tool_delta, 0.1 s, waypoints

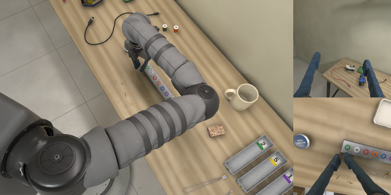R -39 846 507, 0 100 -1, 83 -1 -56, 10. L -681 415 732, 45 7 89, 89 5 -45, 124. Camera 1685, -1 92 39, 100 1 0

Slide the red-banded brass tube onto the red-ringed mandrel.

R502499504500501500499 L500500500500500500500
